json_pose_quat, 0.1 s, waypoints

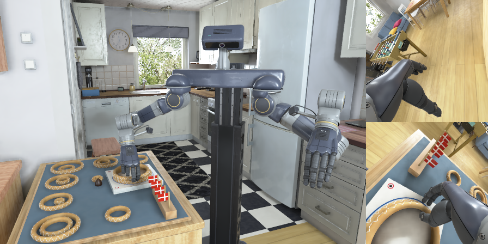R 371 -291 63, -18 -15 -97, 72 65 -23, 22, tips 15 28 125, 24 65 125, 6 66 125, -10 41 64, -22 40 59. L 456 384 216, 0 0 -100, -98 21 0, 96, tips 15 12 123, 21 -106 124, 4 -106 125, -13 -107 122, -28 -104 102. Base. Camera 1283 315 547, -90 -37 -22, -38 92 -1
{"right": {"position": [0.371, -0.291, 0.063], "rotation": [0.054, -0.403, -0.908, 0.105], "gripper": 0.022, "thumb": [0.015, 0.028, 0.125], "index": [0.024, 0.065, 0.125], "middle": [0.006, 0.066, 0.125], "ring": [-0.010, 0.041, 0.064], "little": [-0.022, 0.040, 0.059]}, "left": {"position": [0.456, 0.384, 0.216], "rotation": [0.000, 0.629, -0.778, 0.000], "gripper": 0.096, "thumb": [0.015, 0.012, 0.123], "index": [0.021, -0.106, 0.124], "middle": [0.004, -0.106, 0.125], "ring": [-0.013, -0.107, 0.122], "little": [-0.028, -0.104, 0.102]}, "base": [0.000, 0.000, 0.000]}

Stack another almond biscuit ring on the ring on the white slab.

{"right": {"position": [0.370, -0.294, 0.061], "rotation": [0.010, -0.406, -0.913, 0.022], "gripper": 0.023, "thumb": [0.014, 0.029, 0.124], "ring": [-0.010, 0.040, 0.066], "little": [-0.021, 0.040, 0.059]}, "left": {"position": [0.457, 0.384, 0.216], "rotation": [0.000, 0.630, -0.776, 0.001]}}
